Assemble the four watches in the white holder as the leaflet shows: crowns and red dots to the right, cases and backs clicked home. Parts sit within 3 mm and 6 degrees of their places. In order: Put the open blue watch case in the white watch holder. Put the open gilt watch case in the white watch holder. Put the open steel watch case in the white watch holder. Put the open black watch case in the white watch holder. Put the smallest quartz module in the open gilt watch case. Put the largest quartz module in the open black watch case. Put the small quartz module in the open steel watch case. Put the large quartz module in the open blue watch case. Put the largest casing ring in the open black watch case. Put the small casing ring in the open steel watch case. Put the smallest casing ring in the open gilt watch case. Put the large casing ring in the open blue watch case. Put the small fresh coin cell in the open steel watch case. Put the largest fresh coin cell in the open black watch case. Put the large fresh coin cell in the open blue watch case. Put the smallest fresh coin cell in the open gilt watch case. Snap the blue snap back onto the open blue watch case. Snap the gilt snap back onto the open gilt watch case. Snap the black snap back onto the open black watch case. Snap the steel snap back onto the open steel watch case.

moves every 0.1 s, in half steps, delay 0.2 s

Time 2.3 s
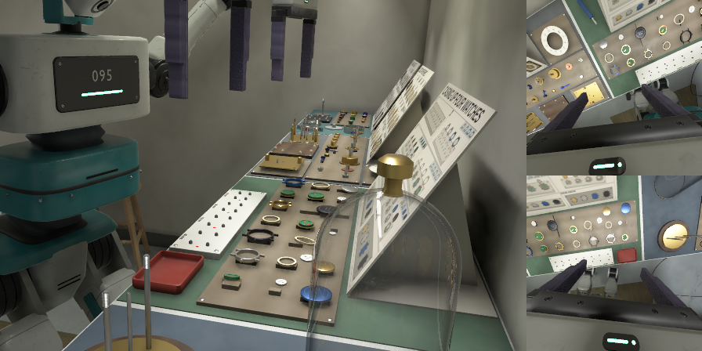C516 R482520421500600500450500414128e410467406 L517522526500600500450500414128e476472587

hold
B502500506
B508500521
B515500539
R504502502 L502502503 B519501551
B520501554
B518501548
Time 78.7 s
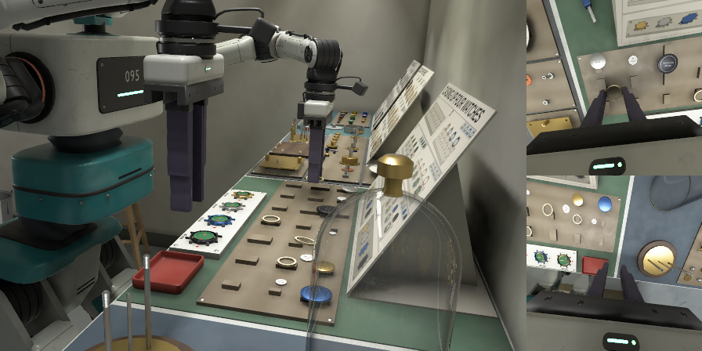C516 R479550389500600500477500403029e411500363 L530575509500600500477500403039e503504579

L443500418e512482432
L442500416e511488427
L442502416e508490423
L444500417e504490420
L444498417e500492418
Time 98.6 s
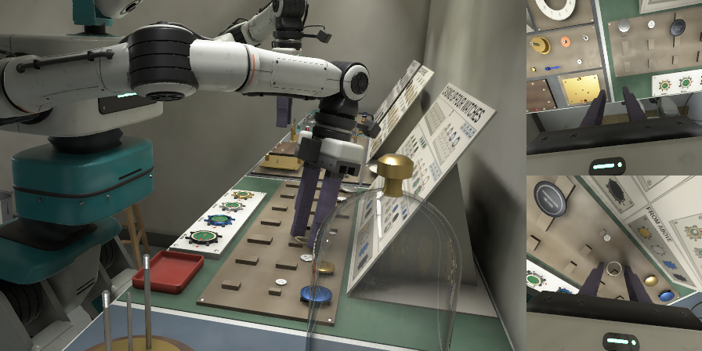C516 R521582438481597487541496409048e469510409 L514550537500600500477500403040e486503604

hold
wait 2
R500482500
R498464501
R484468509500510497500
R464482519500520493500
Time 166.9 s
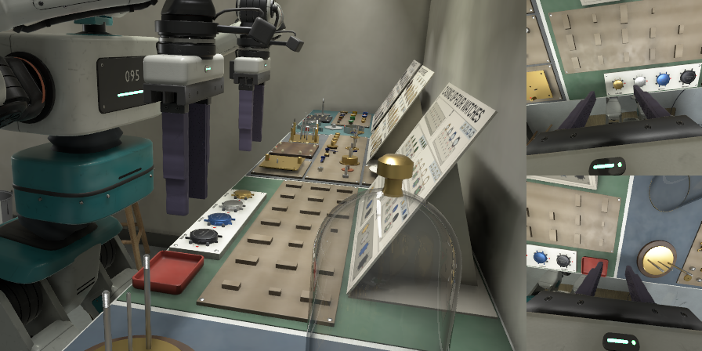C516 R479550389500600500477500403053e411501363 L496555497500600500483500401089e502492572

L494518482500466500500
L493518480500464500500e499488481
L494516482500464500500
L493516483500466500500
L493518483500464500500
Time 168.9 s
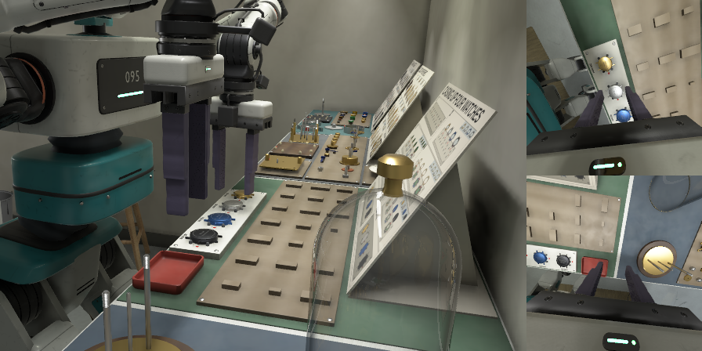C516 R479550389500600500477500403053e411501363 L489574478499600501593501463052e501485549

L499504496497486500500e467462482
hold
hold
hold
L503508500
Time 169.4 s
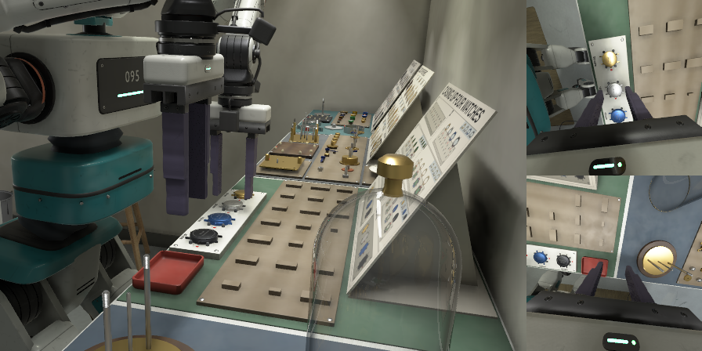C516 R479550389500600500477500403053e411501363 L488575476500600500597500478052e491472542

L506516501
L504520502
L501518502e499500488
L500510500
hold
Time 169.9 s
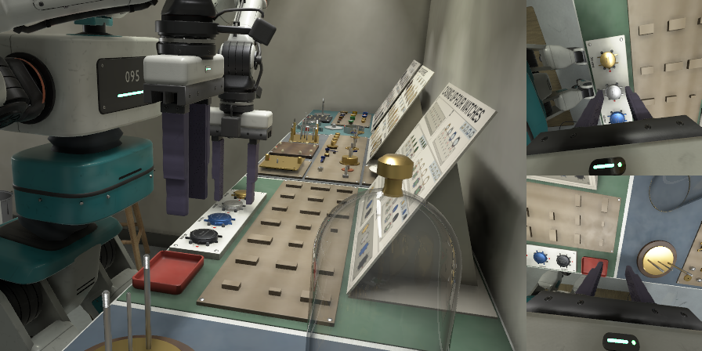C516 R479550389500600500477500403053e411501363 L489578476500600500597500477052e492473542

hold
L500500500500500500474
hold
hold
hold
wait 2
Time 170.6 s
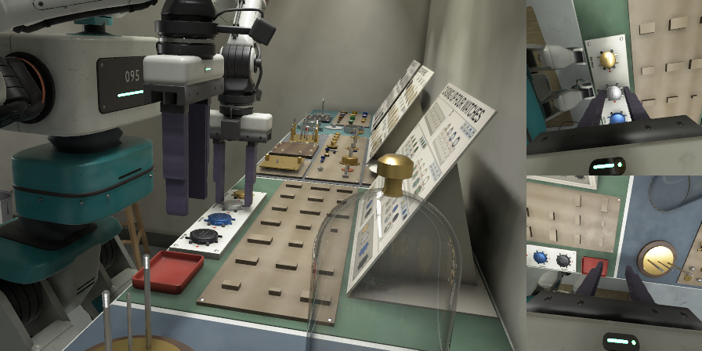C516 R479550389500600500477500403053e411501363 L489579476500600500597500477037e492473541

hold
hold
L502496499
L502492499
L500488500
L497486500
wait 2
L498500501
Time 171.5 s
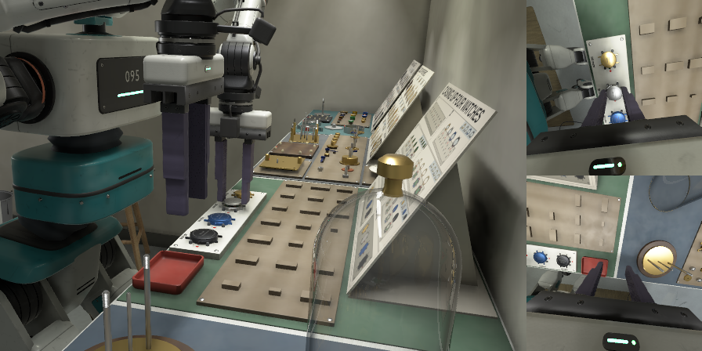C516 R479550389500600500477500403053e411501363 L489578476500600499597500477036e491472542

hold
hold
hold
L500504500
L500510500
L500512500
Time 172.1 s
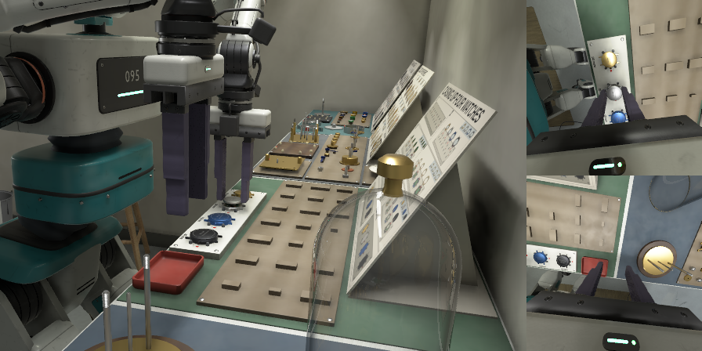C516 R479550389500600500477500403053e411501363 L488577476500600500597500477036e491472542

L500512500e496498491
L500512500e495498489
L500516500e499502488
L500516500
L500514500
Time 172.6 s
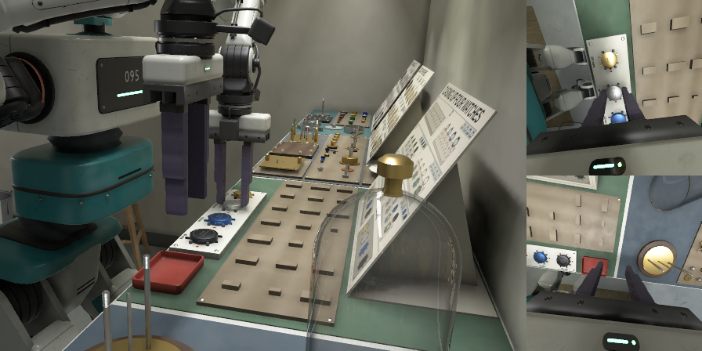C516 R479550389500600500477500403053e411501363 L488579477500600500597500477036e491472540

L500506500
L500498500
L500496500
hold
hold
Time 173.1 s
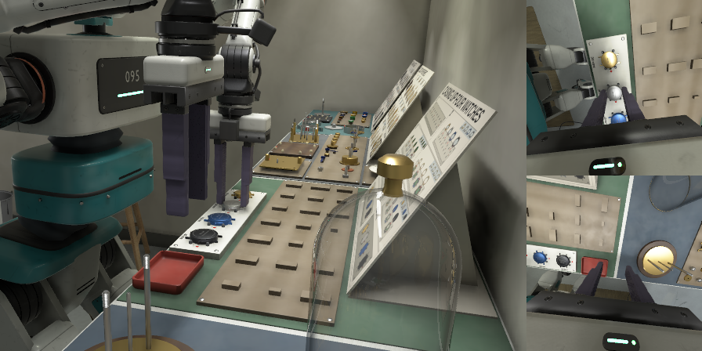C516 R479550389500600500477500403053e411501363 L488579477500600500597500477036e491472540

hold
L500498500502500499510
L500498500502500499509
L500500500
hold
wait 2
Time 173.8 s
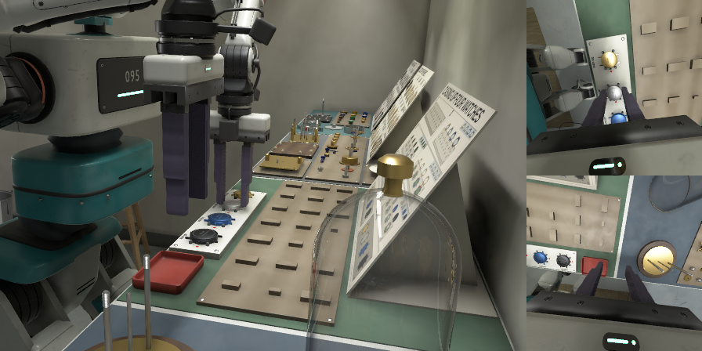C516 R479550389500600500477500403053e411501363 L488579477500600500597500477036e491472540

L500500500
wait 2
L500486500
L501472502500500500540
L506458515498500501540
L511450536500500500540
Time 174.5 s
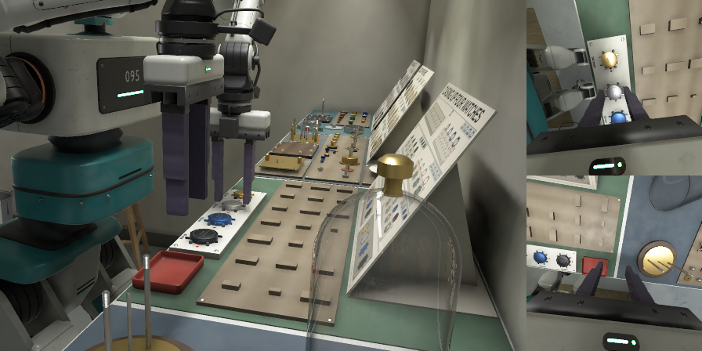C516 R479550389500600500477500403053e411501363 L488577476500600500597500477045e490471540

L518446551500500500540
L520446562501500502540
L521444564501500502521e480492574
L521446559
L516456545
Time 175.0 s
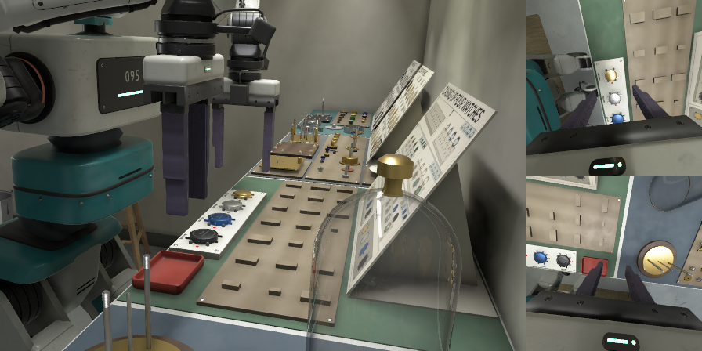C516 R479550389500600500477500403053e411501363 L493563489500600499597500477087e488469557

L511468532
L506484515
hold
L500500500
hold
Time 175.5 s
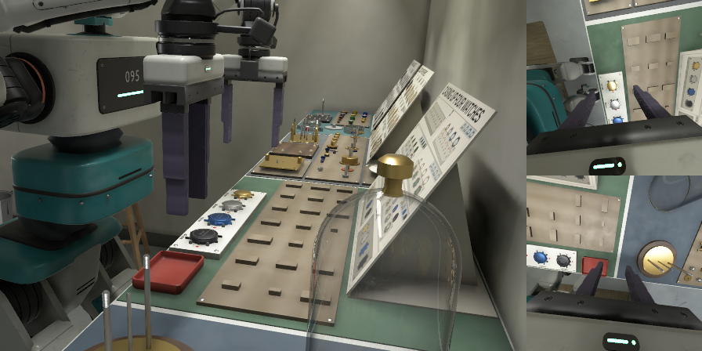C516 R479550389500600500477500403053e411501363 L496554498500600499597500477090e484468570

hold
hold
hold
hold
hold
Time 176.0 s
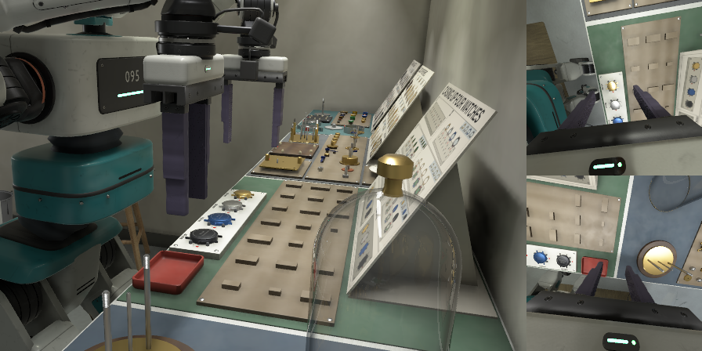C516 R479550389500600500477500403053e411501363 L496554498500600500597500477090e484468570

hold
hold
hold
hold
hold
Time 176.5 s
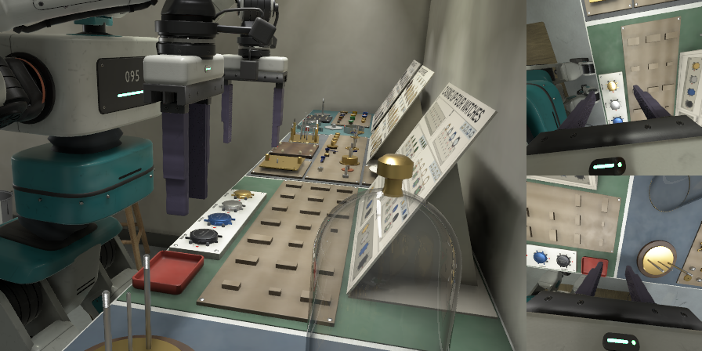C516 R479550389500600500477500403053e411501363 L496554498500600500597500477090e484468570

done
